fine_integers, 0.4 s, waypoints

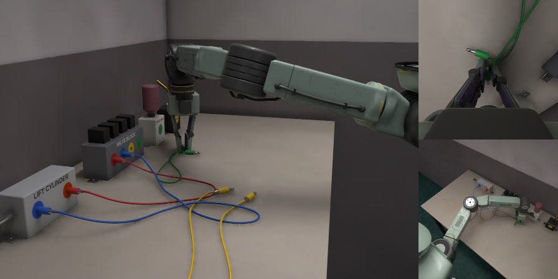R 797 -201 20, 0 0 -100, 88 48 0, 12. Base. Camera 408 936 380, 26 -93 -28, -96 -27 0
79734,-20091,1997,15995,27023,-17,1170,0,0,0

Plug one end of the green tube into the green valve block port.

79706,-19997,2696,16016,27011,-16,0,19,0,0
